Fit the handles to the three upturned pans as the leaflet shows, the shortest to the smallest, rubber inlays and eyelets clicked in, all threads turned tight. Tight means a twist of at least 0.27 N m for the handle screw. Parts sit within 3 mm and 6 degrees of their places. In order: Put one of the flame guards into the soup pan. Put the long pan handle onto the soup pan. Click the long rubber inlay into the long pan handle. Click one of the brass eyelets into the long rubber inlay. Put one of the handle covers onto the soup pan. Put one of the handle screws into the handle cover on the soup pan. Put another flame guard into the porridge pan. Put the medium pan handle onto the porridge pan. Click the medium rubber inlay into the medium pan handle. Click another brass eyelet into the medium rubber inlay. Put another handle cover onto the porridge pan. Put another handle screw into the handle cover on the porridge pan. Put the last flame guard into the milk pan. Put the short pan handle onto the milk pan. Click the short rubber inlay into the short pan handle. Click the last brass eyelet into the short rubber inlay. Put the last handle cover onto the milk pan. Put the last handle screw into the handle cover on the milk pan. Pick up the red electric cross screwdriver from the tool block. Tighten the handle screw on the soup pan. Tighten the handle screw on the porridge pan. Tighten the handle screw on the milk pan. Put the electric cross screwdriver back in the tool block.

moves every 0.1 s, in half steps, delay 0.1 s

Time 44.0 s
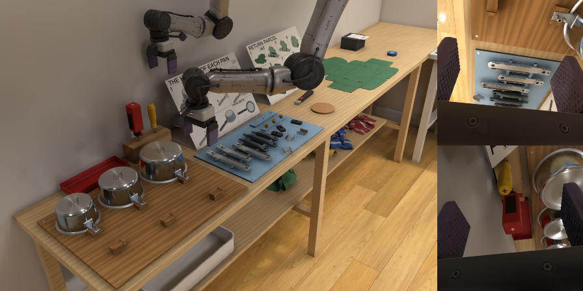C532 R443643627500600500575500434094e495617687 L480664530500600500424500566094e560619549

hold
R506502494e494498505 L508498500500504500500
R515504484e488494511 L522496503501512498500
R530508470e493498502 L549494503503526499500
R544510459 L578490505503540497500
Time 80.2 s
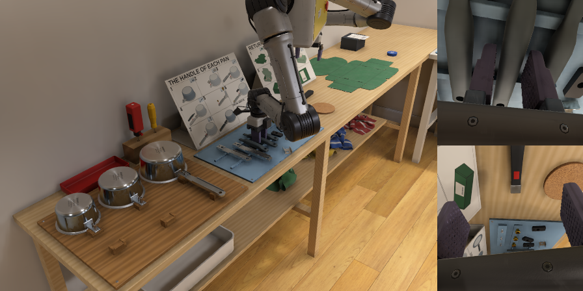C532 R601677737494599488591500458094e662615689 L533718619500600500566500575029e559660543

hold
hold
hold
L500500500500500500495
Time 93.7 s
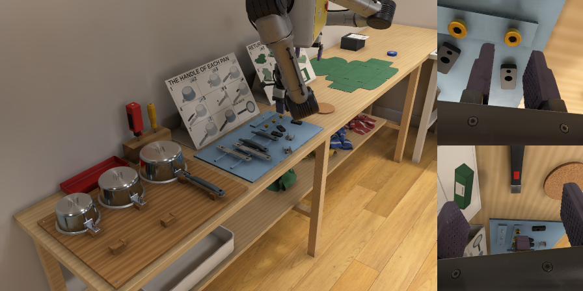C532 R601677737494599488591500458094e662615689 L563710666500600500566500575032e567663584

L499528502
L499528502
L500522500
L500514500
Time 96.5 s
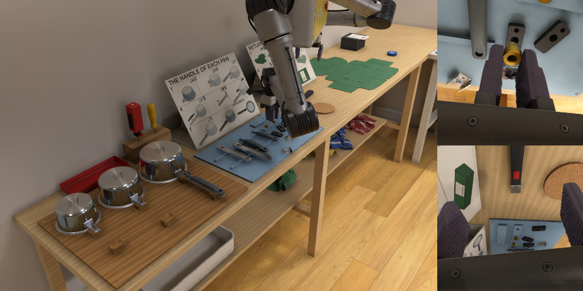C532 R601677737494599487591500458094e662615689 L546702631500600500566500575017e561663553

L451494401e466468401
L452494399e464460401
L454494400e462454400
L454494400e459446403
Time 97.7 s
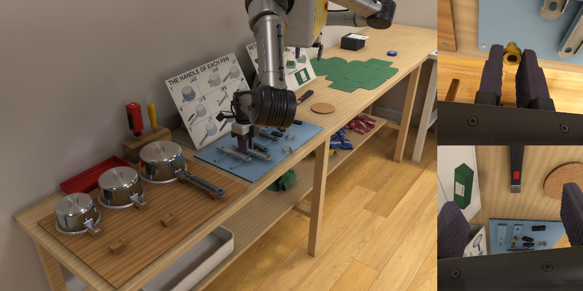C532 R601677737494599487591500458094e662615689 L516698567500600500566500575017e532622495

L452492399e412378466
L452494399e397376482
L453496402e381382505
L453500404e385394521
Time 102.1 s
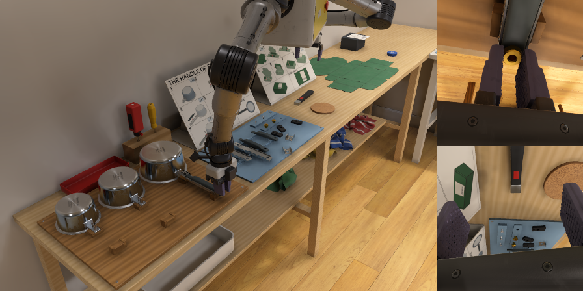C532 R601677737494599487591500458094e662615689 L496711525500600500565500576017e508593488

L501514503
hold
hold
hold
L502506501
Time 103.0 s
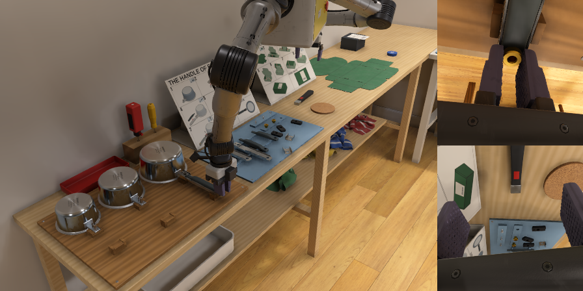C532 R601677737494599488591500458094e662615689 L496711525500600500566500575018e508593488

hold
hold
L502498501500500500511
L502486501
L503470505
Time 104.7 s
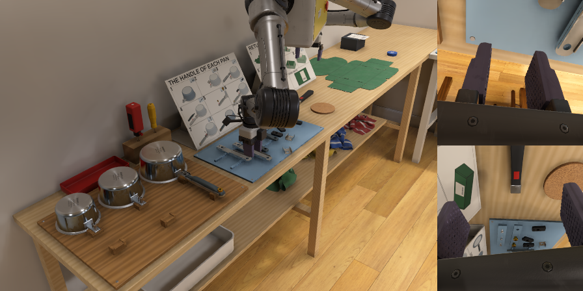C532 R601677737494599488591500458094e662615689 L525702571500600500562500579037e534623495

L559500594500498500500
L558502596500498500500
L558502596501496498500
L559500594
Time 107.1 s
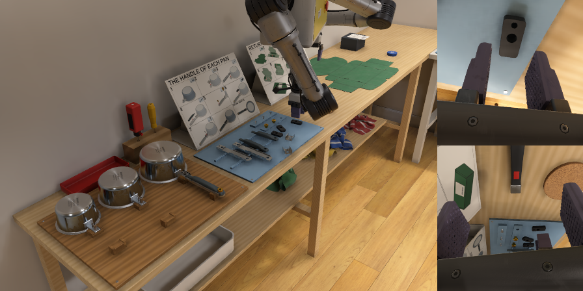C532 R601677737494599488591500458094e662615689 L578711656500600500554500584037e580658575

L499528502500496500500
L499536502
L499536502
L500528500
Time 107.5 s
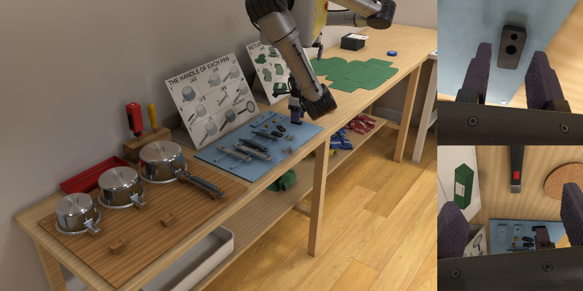C532 R601677737494599488591500458094e662615689 L577718657500600500553500585037e579658576

L500518500
L500508500
hold
hold
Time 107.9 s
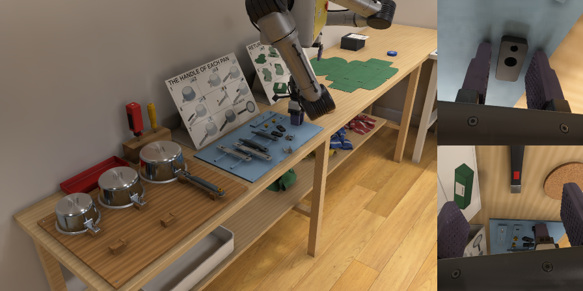C532 R601677737494599488591500458094e662615689 L577720657500600500553500585037e578659576

L500500500500500500463
hold
L500502500
hold
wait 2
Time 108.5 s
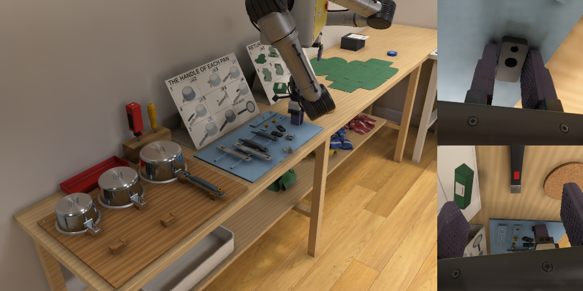C532 R601677737494599488591500458094e662615689 L577720657500600500553500585023e578659576

hold
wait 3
L500484500
L499466497
L492452491
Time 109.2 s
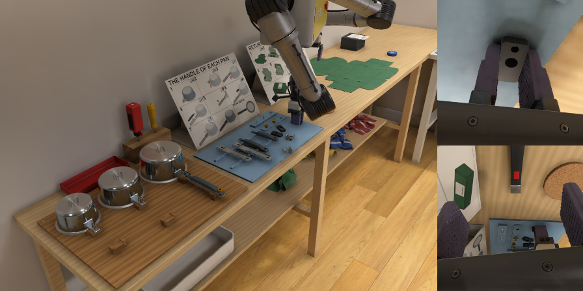C532 R601677737494599488591500458094e662615689 L577718657500600500553500585023e579658575

L481450481e498500479
L456456461498502499500
L434466442
L421474429500504500500
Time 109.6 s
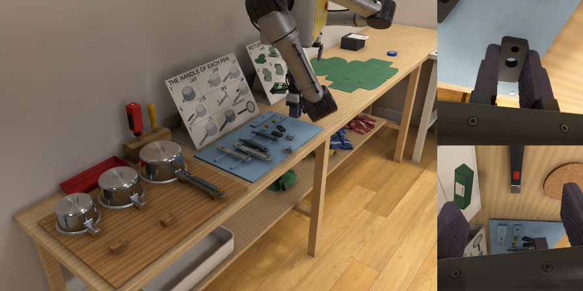C532 R601677737494599488591500458094e662615689 L573709652500600500553500585023e578658571

L420482427
L418486428499504502500
L418488428e451506436
L419490429500502500500
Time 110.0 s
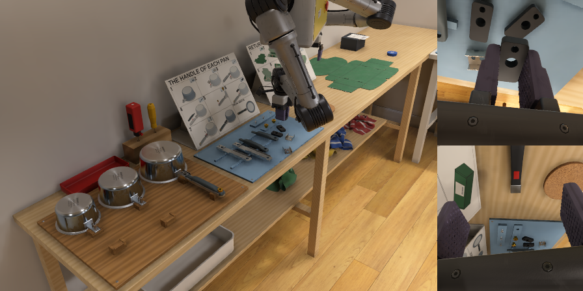C532 R601677737494599487591500458094e662615689 L556705637500600500555499583023e572660557

L420490427500504500500
L419490429
L419490429497504501500
L419488429
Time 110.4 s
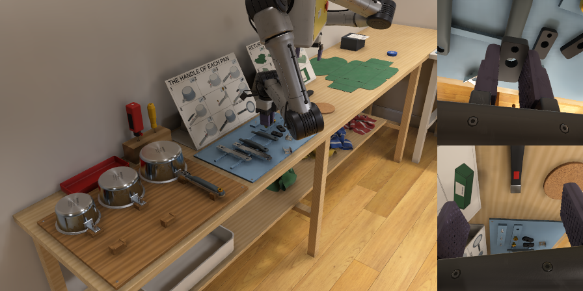C532 R601677737494599487591500458094e662615689 L539702622500600501557499582023e561659543

L420488427500502500500
L418488426500502500500
L418490428500504500500e439474435
L419490429500504500500
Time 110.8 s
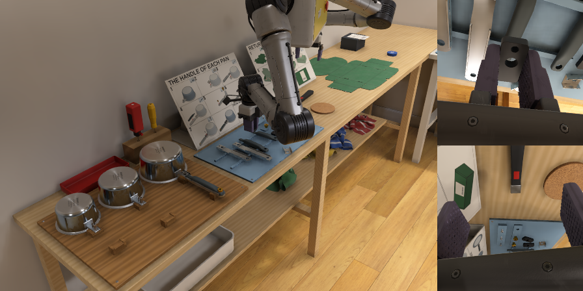C532 R601677737494599487591500458094e662615689 L522700607500600500559500581023e551656530

L420488427500504500500
L422488428
L419488429499502502500
L419490429499504502500
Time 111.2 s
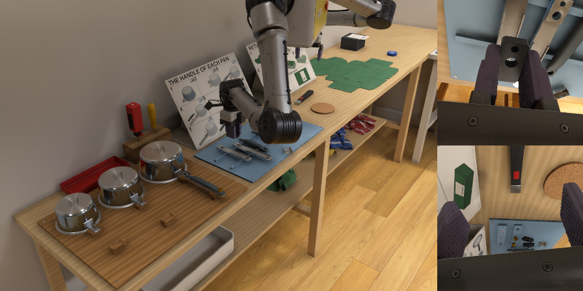C532 R601677737494599487591500458094e662615689 L503697590500600500561499579023e536646514

L420490427
L420488427500504500500
L419488429
L418490428500502500500
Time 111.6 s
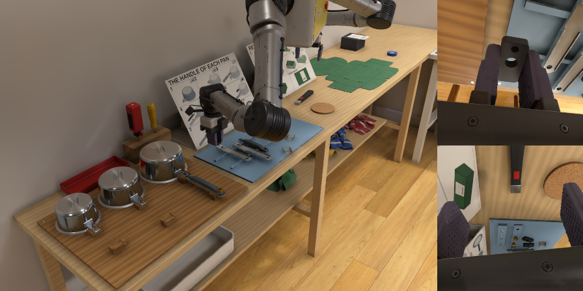C532 R601677737494599487591500458094e662615689 L488695576500600500563500578023e528637506

L419494429500504500500
L425498433
L433504439499502502500
L449512455499502502500
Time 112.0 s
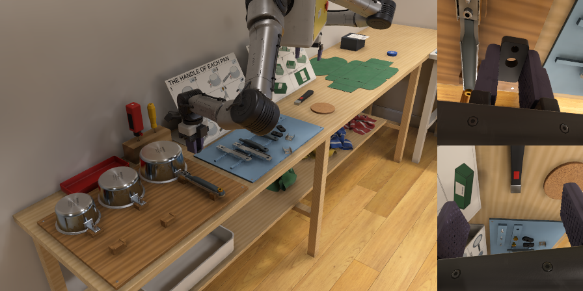C532 R601677737494599487591500458094e662615689 L471694561500600500565499576023e520627499

L468518469
L484518485
L494516494
hold
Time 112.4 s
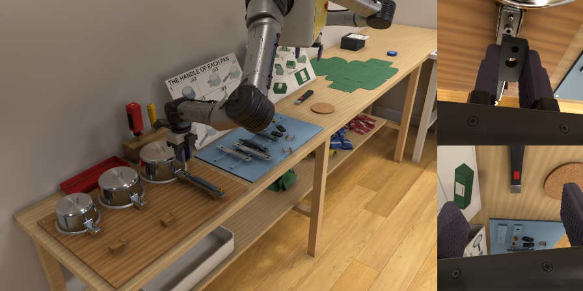C532 R601677737494599488591500458094e662615689 L464697554500600500566500575023e517624498

hold
L502500501
hold
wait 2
L503512497
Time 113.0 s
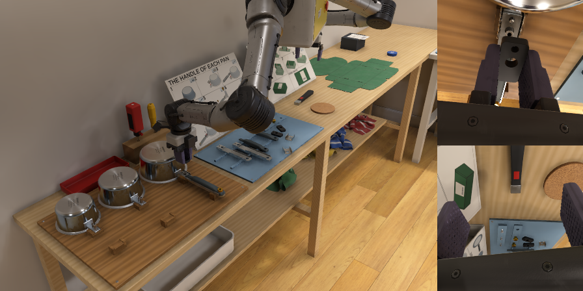C532 R601677737494599488591500458094e662615689 L463698554499600500566500575023e517625498

L504526493
L506536494
L503538497
L500536500
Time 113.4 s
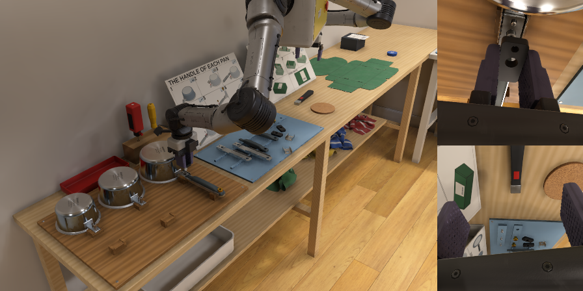C532 R601677737494599488591500458094e662615689 L464703553500600500566500575023e519628500

L500530500
L500518500
L500510500
L500506500
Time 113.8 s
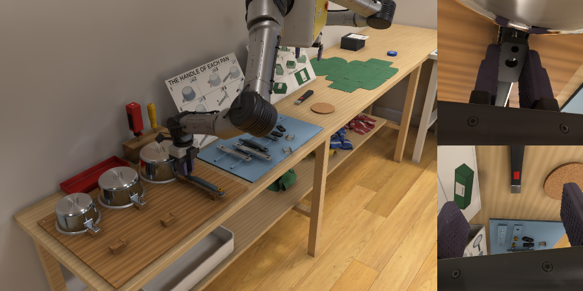C532 R601677737494599488591500458094e662615689 L464709553500600500566500575023e519630501

hold
hold
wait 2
L500502500
L498504499
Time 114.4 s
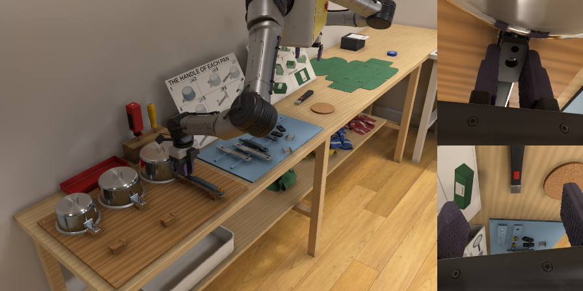C532 R601677737494599488591500458094e662615689 L464709553499600500566500575023e520631501

L498506499
L500506500
L500508500
L500508500
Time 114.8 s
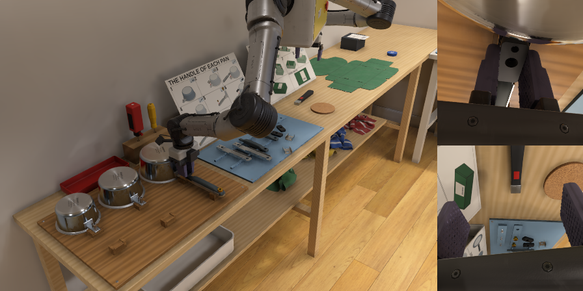C532 R601677737494599488591500458094e662615689 L464711553500600500566500575023e520631502

L500506500
L500504500
hold
hold
L500502500500500500510
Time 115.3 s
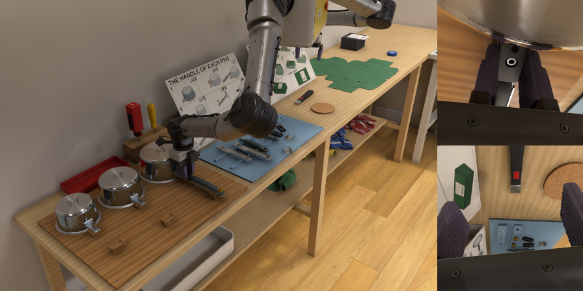C532 R601677737494599488591500458094e662615689 L464712553500600500566500575023e520632502

L500502500500500500509
hold
hold
hold
hold
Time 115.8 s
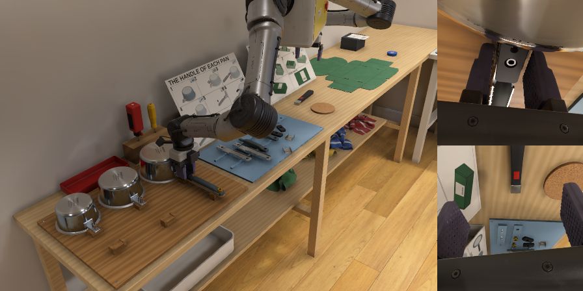C532 R601677737494599488591500458094e662615689 L464712553500600500566500575032e520632503

Le492494498
Le474478490
Le460466486
Le456462486
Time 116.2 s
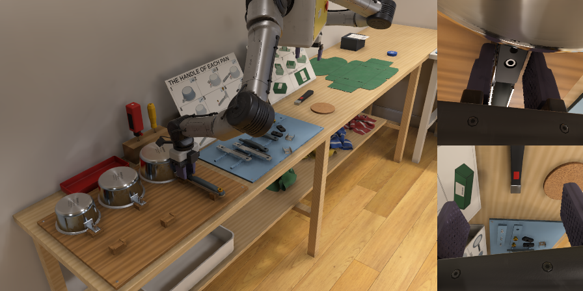C532 R601677737494599488591500458094e662615689 L464712553499600500566500575032e515628501

Le455464488
Le457466491
L500498500501500498492e463468493
L500484500e473470492
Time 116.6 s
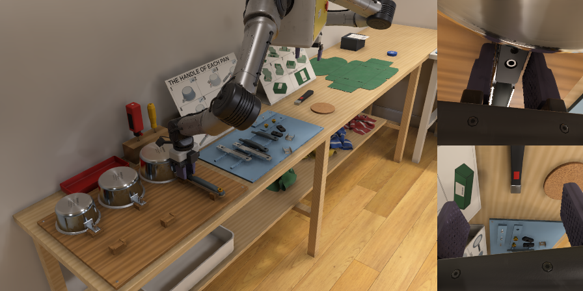C532 R601677737494599488591500458094e662615689 L464712553500600500566500575032e507621499

L501472503
L515464519
L529462542
L544470568
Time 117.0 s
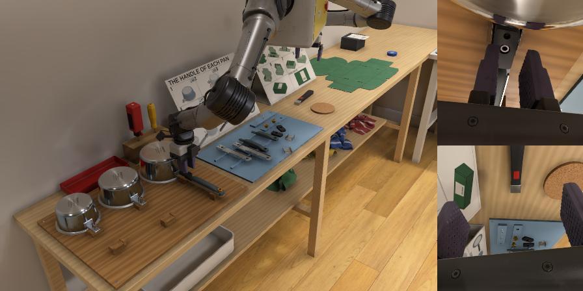C532 R601677737494599487591500458094e662615689 L466706555500600500566500575024e505618497

L556482582
L562492590
L562496590
L559498592
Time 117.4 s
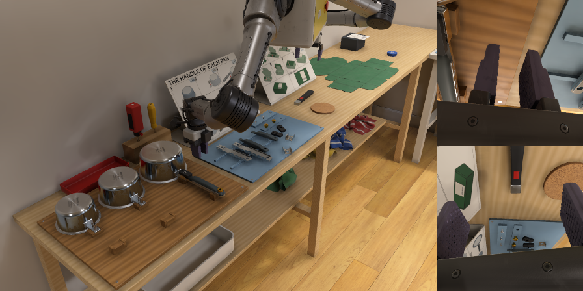C532 R601677737494599488591500458094e662615689 L478702573500600500566500575024e507626501

L560500590
L562500590
L562500590
L559500592
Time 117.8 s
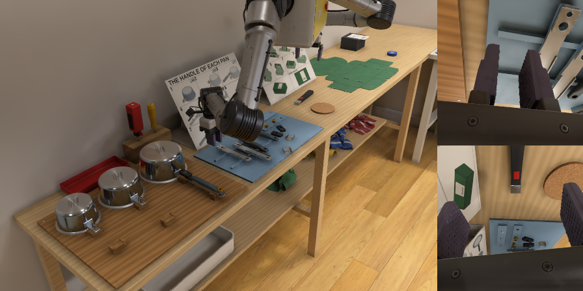C532 R601677737494599488591500458094e662615689 L491702592500600500566500575024e512641512

L559500592
L562500590
L562500590
L562500590
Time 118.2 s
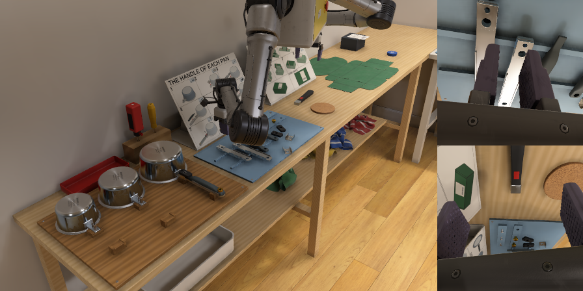C532 R601677737494599488591500458094e662615689 L504702611500600500566500575024e518655528

L560500590
L560500590
L562500590
L562500590
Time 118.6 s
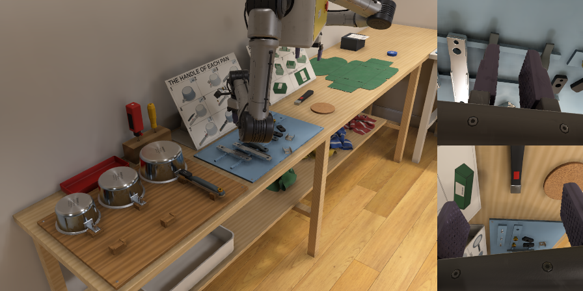C532 R601677737494599488591500458094e662615689 L518702633500600500566500575024e526666552

L562500590e528518591
L560500590
L560498590
L563500589500500500500
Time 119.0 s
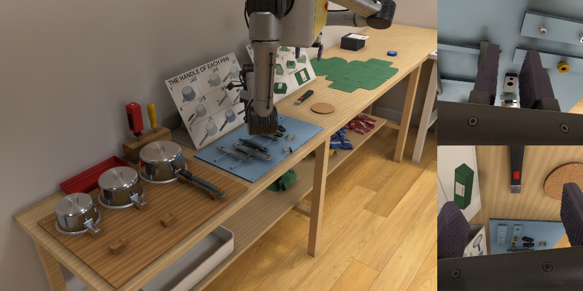C532 R601677737494599488591500458094e662615689 L529702649500600500566500575024e531669566

L562502590
L560506590
L559508587e528490584
L549518572
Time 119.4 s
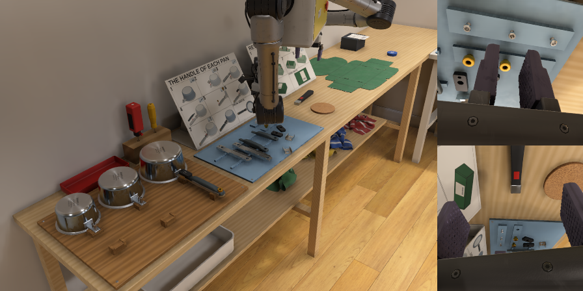C532 R601677737494599488591500458094e662615689 L542703669500600500566500575024e539669586

L536528553e505490550
L521532527e496494526
L506528508e493498508
L500516500
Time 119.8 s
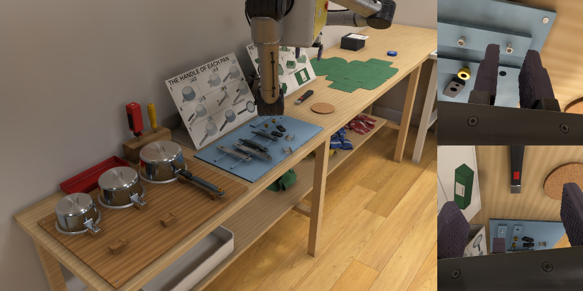C532 R601677737494599488591500458094e662615689 L549709678500600500566500575024e541667597

hold
hold
L500512500
L501522498
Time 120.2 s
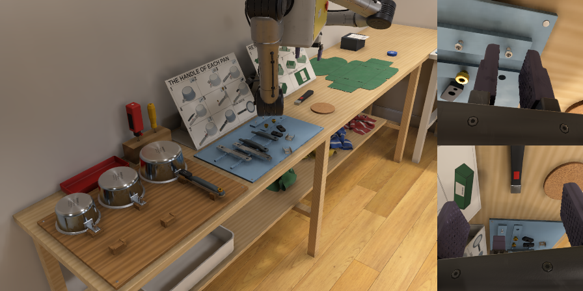C532 R601677737494599488591500458094e662615689 L549711678500600500566500575024e541667597

L500528500
L500528500
L500520500
L500512500
